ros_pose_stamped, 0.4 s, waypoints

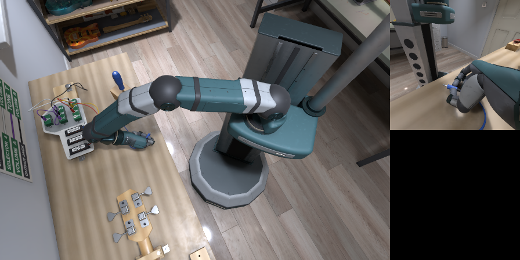R 221 -412 808, -58 12 -80, 22 98 -1, 0, tips 18 34 107, 19 54 109, 7 45 64. Base. Camera 521 -112 1712, -41 -12 -90, -36 93 3
pose: {position: {x: 0.2215, y: -0.4122, z: 0.8083}, orientation: {x: -0.104, y: -0.944, z: -0.030, w: 0.311}}
gripper: {position: 0.0003}
thumb: {thumb_x: 0.0178, thumb_y: 0.0339, thumb_z: 0.1066}
index: {index_x: 0.0193, index_y: 0.0537, index_z: 0.1090}
middle: {middle_x: 0.0066, middle_y: 0.0447, middle_z: 0.0636}
base: {forward: 0.0000, left: 0.0000, turn_left: 0.000}

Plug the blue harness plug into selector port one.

pose: {position: {x: 0.2248, y: -0.4418, z: 0.8337}, orientation: {x: -0.168, y: -0.942, z: 0.044, w: 0.289}}
gripper: {position: 0.0000}
thumb: {thumb_x: 0.0198, thumb_y: 0.0379, thumb_z: 0.1026}
index: {index_x: 0.0211, index_y: 0.0427, index_z: 0.1019}
middle: {middle_x: 0.0066, middle_y: 0.0455, middle_z: 0.0623}
